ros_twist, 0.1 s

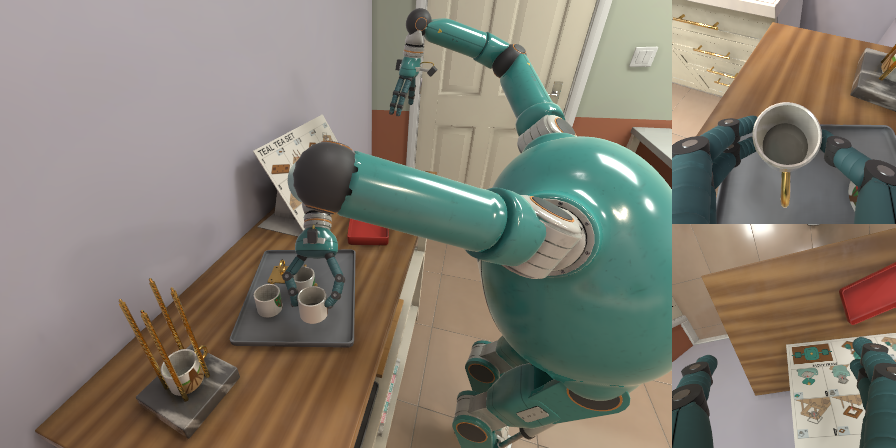R 494 -353 315, 14 0 -99, 0 100 0, 126, tips 0 -75 146, 12 74 147, -12 74 147. L 412 347 89, -31 67 -68, 91 41 0, 52, tips 0 38 145, 12 -31 147, -12 -31 147. Base. Camera 102 743 574, 45 -72 -53, -86 -50 -5

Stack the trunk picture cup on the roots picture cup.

right_twist: {linear: {x: 0.000, y: 0.000, z: 0.000}, angular: {x: 0.00, y: 0.00, z: 0.00}}
right_gripper: {position: 0.126}
right_thumb: {thumb_x: 0.000, thumb_y: 0.000, thumb_z: 0.000}
right_index: {index_x: 0.000, index_y: 0.000, index_z: 0.000}
right_middle: {middle_x: 0.000, middle_y: 0.000, middle_z: 0.000}
left_twist: {linear: {x: 0.079, y: 0.133, z: 0.201}, angular: {x: -0.02, y: -0.03, z: -0.27}}
left_gripper: {position: 0.037}
left_thumb: {thumb_x: 0.000, thumb_y: 0.000, thumb_z: 0.000}
left_index: {index_x: 0.000, index_y: 0.000, index_z: 0.000}
left_middle: {middle_x: 0.000, middle_y: 0.000, middle_z: 0.000}
cmd_vel: {linear: {x: 0.000, y: 0.000}, angular: {z: 0.00}}
